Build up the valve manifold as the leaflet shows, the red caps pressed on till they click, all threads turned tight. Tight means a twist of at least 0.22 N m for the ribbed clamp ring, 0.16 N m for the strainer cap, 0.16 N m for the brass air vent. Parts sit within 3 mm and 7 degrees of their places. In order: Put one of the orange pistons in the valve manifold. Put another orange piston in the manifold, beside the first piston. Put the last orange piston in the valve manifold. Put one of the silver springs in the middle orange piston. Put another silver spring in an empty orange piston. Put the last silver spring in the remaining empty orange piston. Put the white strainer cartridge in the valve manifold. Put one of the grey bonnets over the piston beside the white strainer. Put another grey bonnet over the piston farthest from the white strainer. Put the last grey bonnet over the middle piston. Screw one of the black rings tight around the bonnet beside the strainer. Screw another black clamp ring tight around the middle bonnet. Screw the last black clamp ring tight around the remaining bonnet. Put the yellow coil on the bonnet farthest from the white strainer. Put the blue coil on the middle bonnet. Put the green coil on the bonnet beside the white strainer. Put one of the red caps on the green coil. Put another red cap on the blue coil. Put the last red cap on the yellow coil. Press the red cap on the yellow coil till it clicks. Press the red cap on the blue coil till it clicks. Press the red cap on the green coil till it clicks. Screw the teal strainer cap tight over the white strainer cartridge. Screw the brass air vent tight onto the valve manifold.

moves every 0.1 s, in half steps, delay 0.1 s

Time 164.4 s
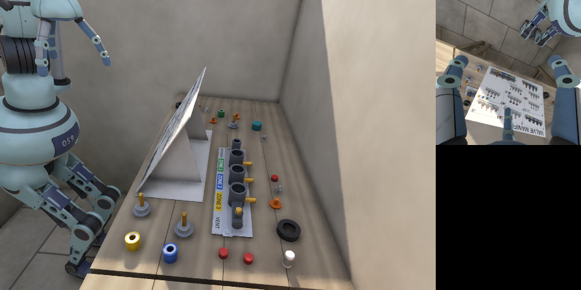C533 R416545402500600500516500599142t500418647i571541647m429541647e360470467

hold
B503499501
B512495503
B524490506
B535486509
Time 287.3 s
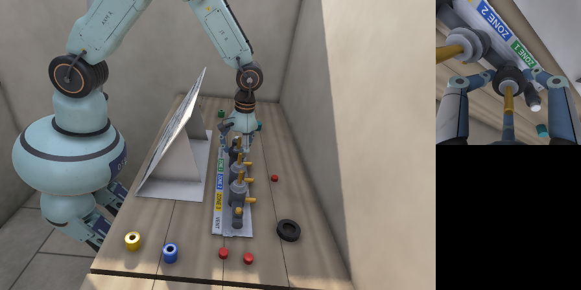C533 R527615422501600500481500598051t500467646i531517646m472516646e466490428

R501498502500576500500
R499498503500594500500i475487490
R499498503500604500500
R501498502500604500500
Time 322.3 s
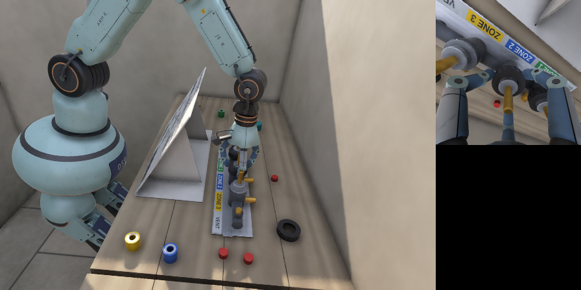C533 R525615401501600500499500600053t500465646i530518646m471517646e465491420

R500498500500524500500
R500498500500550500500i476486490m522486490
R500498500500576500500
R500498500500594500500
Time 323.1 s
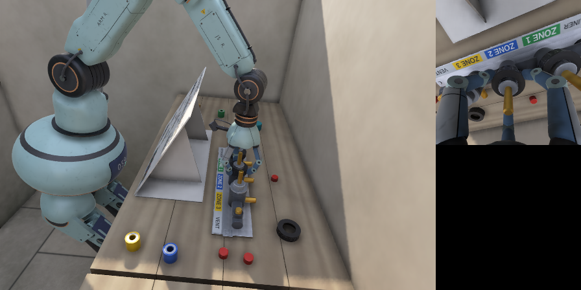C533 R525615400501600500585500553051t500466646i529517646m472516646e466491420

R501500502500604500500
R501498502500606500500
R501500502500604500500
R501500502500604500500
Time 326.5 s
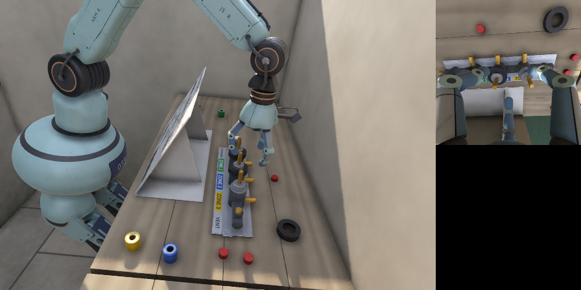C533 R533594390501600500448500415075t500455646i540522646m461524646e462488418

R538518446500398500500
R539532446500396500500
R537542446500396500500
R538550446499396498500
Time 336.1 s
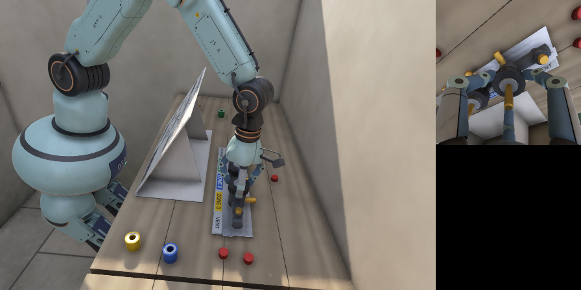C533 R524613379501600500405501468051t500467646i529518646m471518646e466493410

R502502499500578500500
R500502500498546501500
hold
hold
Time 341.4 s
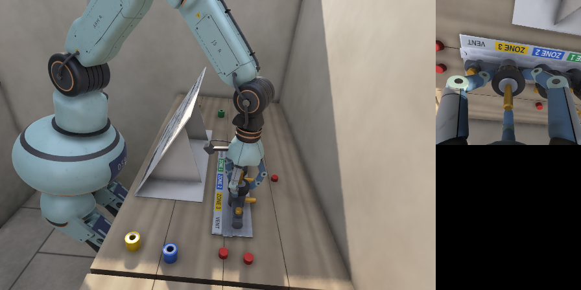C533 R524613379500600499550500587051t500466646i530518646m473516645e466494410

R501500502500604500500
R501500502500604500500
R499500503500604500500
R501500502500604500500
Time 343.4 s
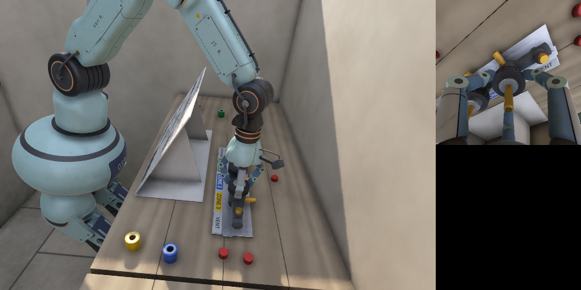C533 R524614379500600500405500470051t500467646i530518646m472517646e466494410

R504500499500574500500
R502500499499544498500
hold
R502498499500502500500
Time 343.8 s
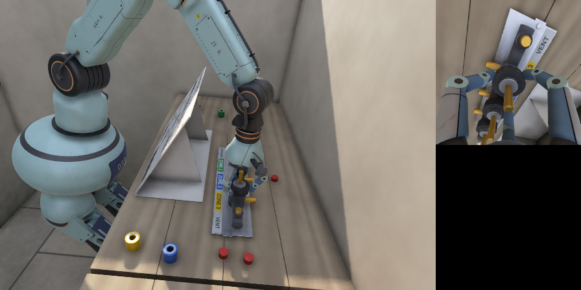C533 R524614379500600500403500523051t500467646i530518646m472517645e466494410

hold
hold
Rt500513496i482488493m517491494
R501500497500498500500t500505499i494496499m506497499
Rt500499500i501500500m499500500
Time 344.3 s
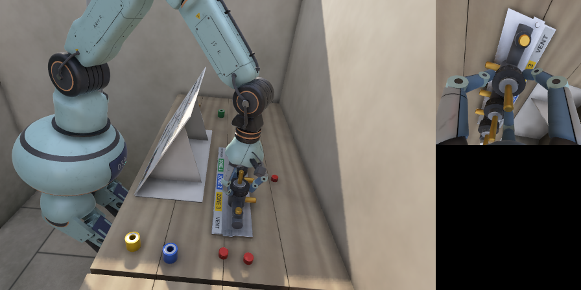C533 R524614379500600500403500524052t500466646i530518646m472517646e466494410

R502500499499494498500t500497500i503501500m497501500
R502500499499478498500t500496500i503501500m497501500
R500500500500458500500
R500500500500430500500t500499500m500501500
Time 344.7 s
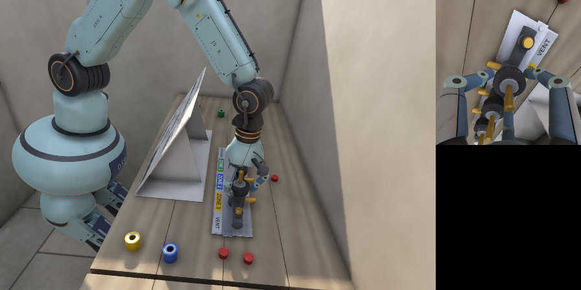C533 R524614379501600500401501512059t500463646i533519646m469518646e466494411

R500500500500406500500
R500500500500398500500
R500500500500396500500
R499500498500396500500
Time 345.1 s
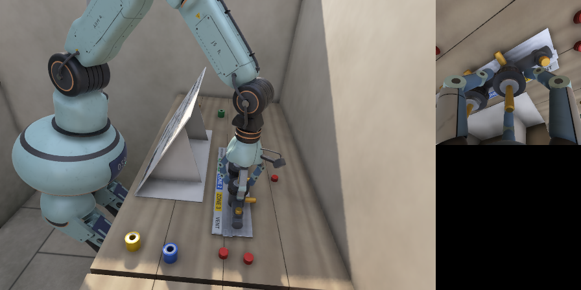C533 R524614379501600500415500447060t500462646i534520646m469519646e466494410

R499500498500394500500
R500500500500396500500
R500500500500396500500m501500499
R500500500500394500500
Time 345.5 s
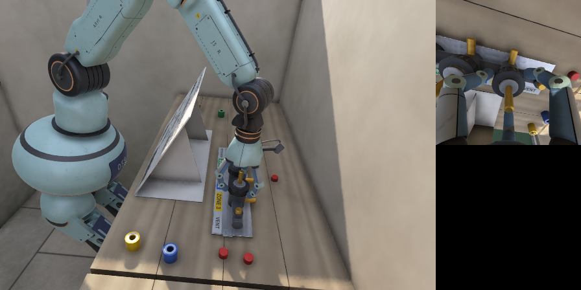C533 R524614379501600500478500403060t500462646i534520646m468519646e466494410

R500500500500396500500
R500500500500396500500
R502500499500396500500
R502500499500394500500
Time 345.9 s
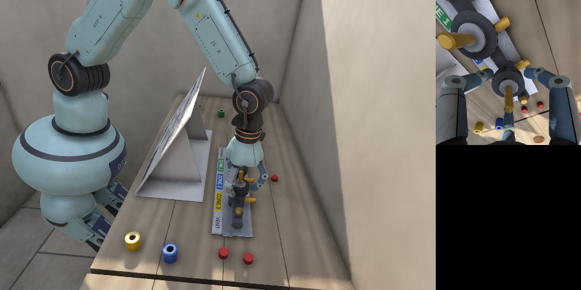C533 R524614379501600500553499415060t500462646i534520646m469519645e466494410

R500500500500396500500
R500500500500396500500
R500500500500396500500
R500500500500396500500
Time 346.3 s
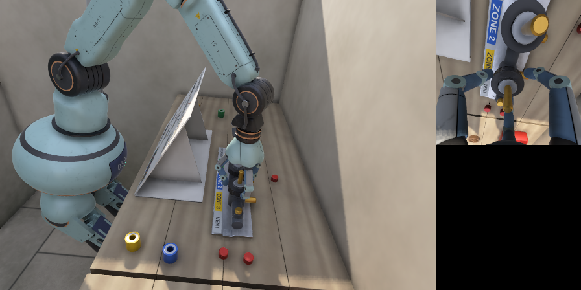C533 R524614379501600500597499477060t500462646i534520646m469519645e466494410

R500500500498396501500
R500500500498396501500
R500500500500396500500
R500500500500396500500
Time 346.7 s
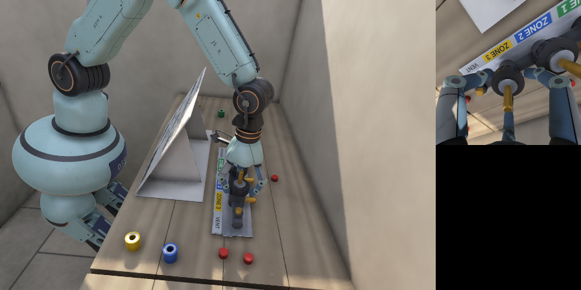C533 R524614379500600499585500552060t500462646i534520646m469519645e466494410

R500500500500398500500
R501500502500408500500m498500501
R500500500500424500500t500499500
R500500500500456500500m498501501
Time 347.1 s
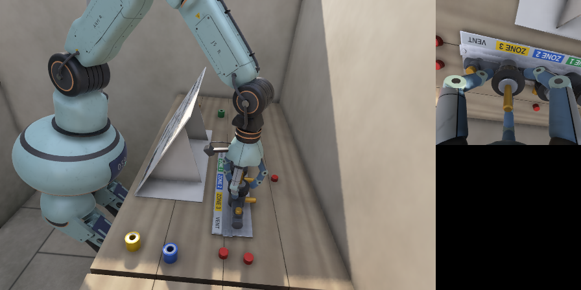C533 R524614379501600500530500595060t500462646i534520646m468519646e466494410

Rt500498500m498501500
R500500500500498500500m499500500
Ri501500500m499500500
Rt500499501
Rt500504501i496498501m503498501
hold
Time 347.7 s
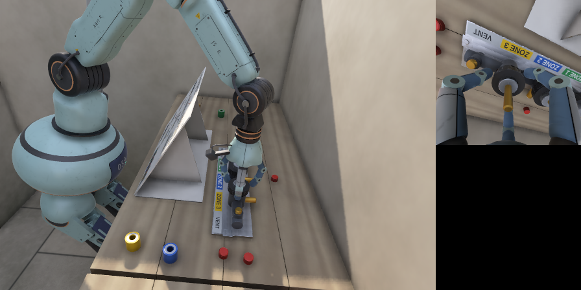C533 R524614379501600500517500598063t500460646i534520646m466520646e466494410

Rt500505500i496498500m504498500
Rt500502500i499499500m501499500
Rt500508498i490494497m509495497
Rt500515495i480489492m518490493
R500500500500504500500t500520492i474485488m524486489
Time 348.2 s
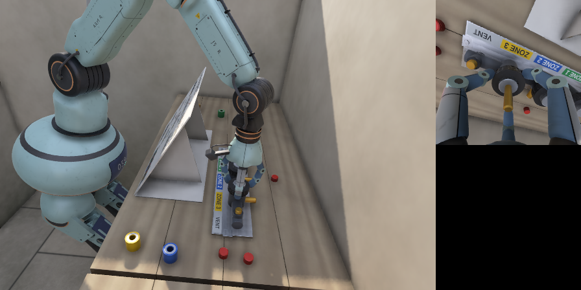C533 R524614379501600500518500598054t500465647i531518647m471517646e466494410

R500500500500526500500t500519493m522487490
R500500500500550500500
R501500502500576500500
R501500502500594500500
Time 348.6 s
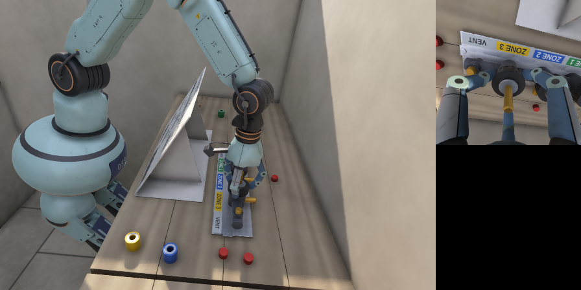C533 R524614379501600500542500591051t500466646i530517646m472516645e466494410

R501500502500604500500
R501500502500604500500
R501500502500604500500
R501500502500604500500
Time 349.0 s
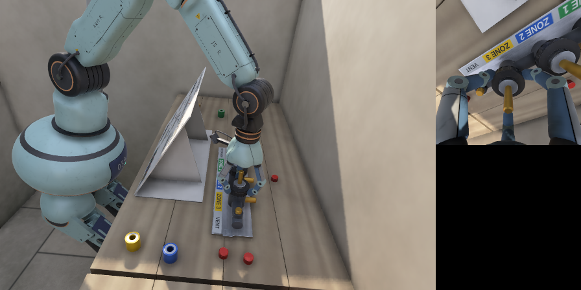C533 R524614379500600499593500537051t500466646i529517646m471516645e466494410

R501500502500604500500
R501500502502604499500
R501500502502604499500
R501500502500606500500i477486490m523489491
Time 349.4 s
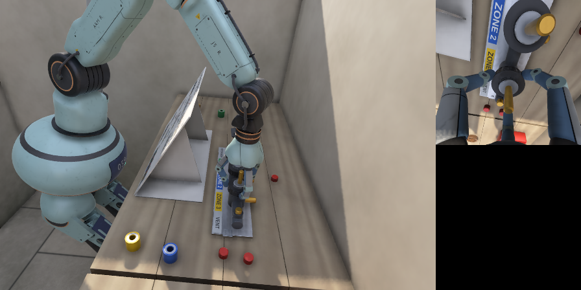C533 R524614379500600500592500461051t500466646i529517646m471516645e466494410

R503500501500606500500
R503500501500604500500
R503500501500604500500
R503500501499602498500
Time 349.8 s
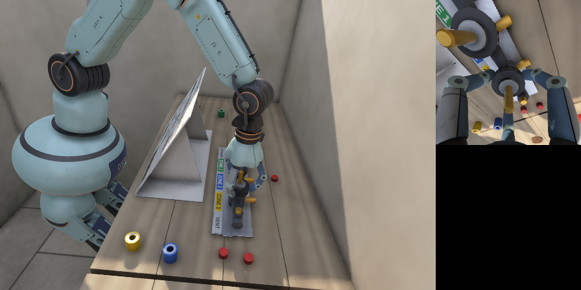C533 R524614379500600500537500407051t500466646i529517646m471516646e466494410

R503500501499604498500
R503500501500606500500
R503500501500606500500
R503500501499604498500
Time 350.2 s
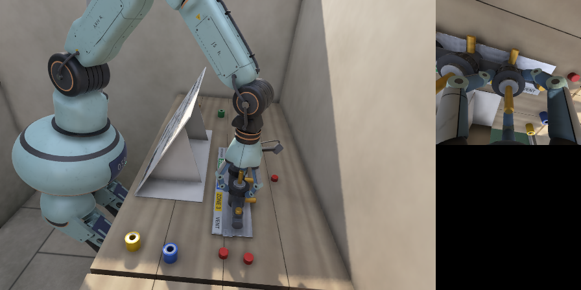C533 R524614379500600500462500408051t500466646i529517646m471516646e466494410

R503500501499604498500
R504500500500602500500
R504500499500602500500
R502500499499602498500
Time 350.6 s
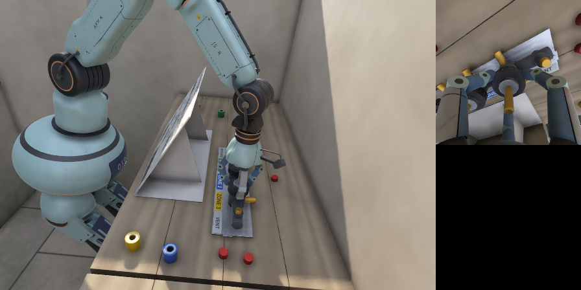C533 R524615379500600500408500461051t500467646i529518646m471517646e466494410

R502500499499592498500
R502500499500574500500
R502500499500544500500
hold
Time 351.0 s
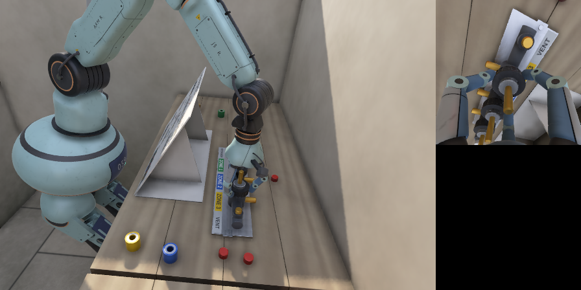C533 R524615379500600500402500521051t500467646i530518646m471517646e466494410

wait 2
Rt500509497i488492496m512494496
Rt500499500i499500500m501500500
R502498499500498500500t500498500i502501500m498501500
R502500499500494500500t500496500i503502500m497502500
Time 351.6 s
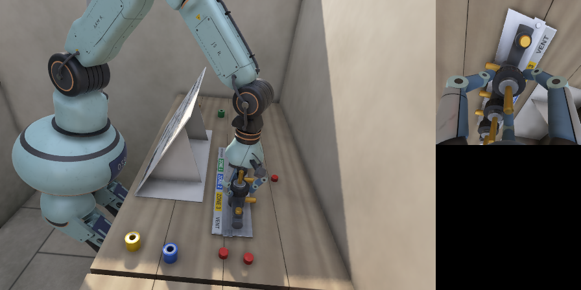C533 R524614379500600500403500524054t500466646i531519646m471518646e466494410

R500500500500478500500m497501500
R500500500500458500500
R500500500500430500500i501500500
R500500500500408500500t500499500i501500500m499501500
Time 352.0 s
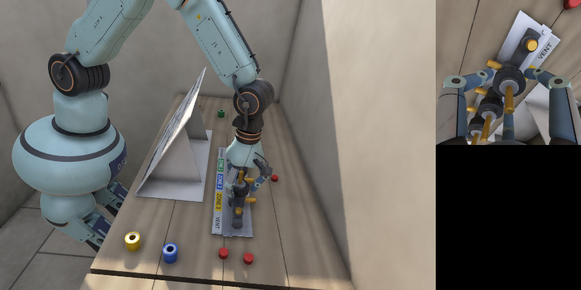C533 R524614379500600500400500501060t500462646i533520646m468519646e466494410

R500500500500398500500t500498500m498501500
R500500500500396500500i501500500
R500500500500394500500t500499501
R498500501500396500500t500499501m499500501
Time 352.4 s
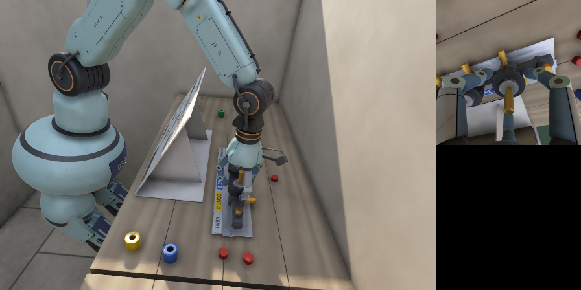C533 R524614379500600500427500431063t500461646i534520646m466520646e466494410

R500500500500396500500
R500500500500396500500
R500500500500396500500
R500500500500396500500
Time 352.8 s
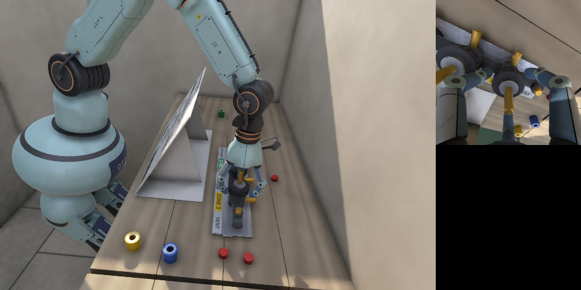C533 R524614379500600499497499400064t500460647i534520646m465520647e466494410

R500500500500396500500
R500500500500396500500
R500500500500394500500
R500500500501396502500
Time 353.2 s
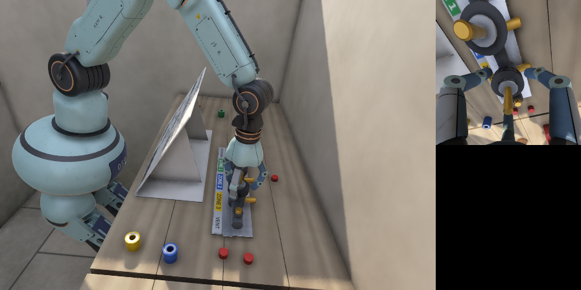C533 R524614379501600499568499427064t500460647i534520646m465520647e466494410

R500500500501396502500
R500500500500394500500
R500500500500394500500
R500500500500396500500
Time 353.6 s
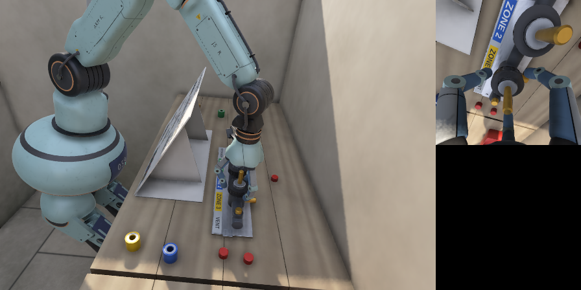C533 R524614379500600500600500497064t500460647i534520646m465520647e466494410

R500502500500396500500
R500500500500396500500
R500500500500394500500
R500500500500396500500
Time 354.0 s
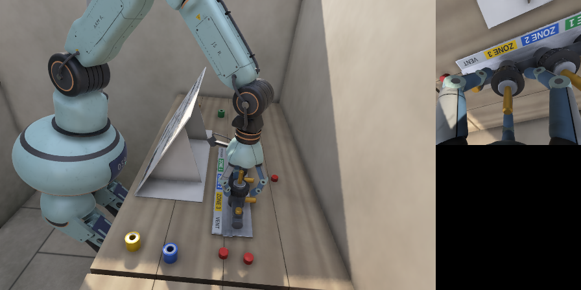C533 R524614379500600500573500568064t500460647i534520646m465520647e466494410

R500500500500408500500
R500500500500426500500
R500500500500458500500
R500500500500484500500
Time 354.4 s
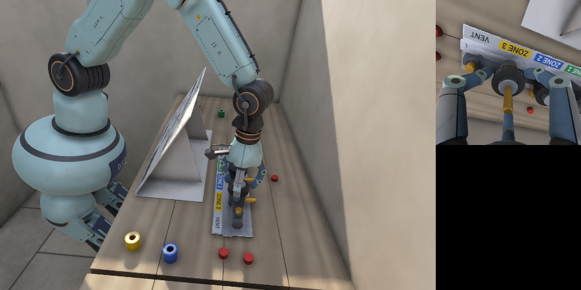C533 R524614379500600500521500598064t500460647i534520646m465520647e466494410

hold
hold
Rt500505500i496497500m505497500
hold
Rt500505500
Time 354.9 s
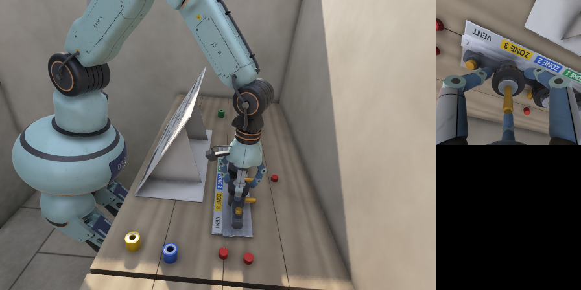C533 R524614379500600500517500598063t500461647i534520646m466520647e466494410

Rt500502500i499499500m501500500
Rt500508498i491495498m509495497
Rt500515495i481489493m518490493
R500500500500504500500t500521493i475486489m525486489
R500500500500526500500t500520493
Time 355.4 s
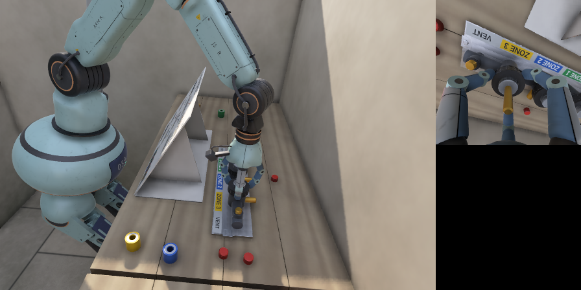C533 R524615379500600500518500598052t500466646i530517646m471517646e466494410

R500500500500550500500m523486490
R500498500500576500500
R500498500500594500500m522486490
R501500502500602500500
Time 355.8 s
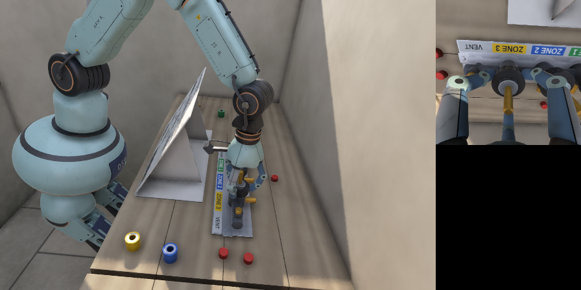C533 R524615379500600500558500581052t500466646i530517646m472517646e466494410

R501500502500604500500
R501500502500604500500
R501500502500604500500
R501500502500606500500
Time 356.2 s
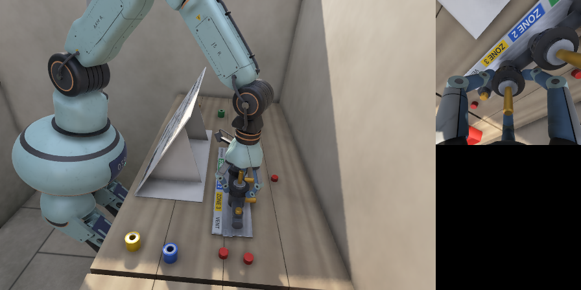C533 R524615379500600499598500518051t500466646i529517646m471516646e466494410

R501500502500606500500
R501498502500604500500
R501498502502604499500
R501500502501602497500
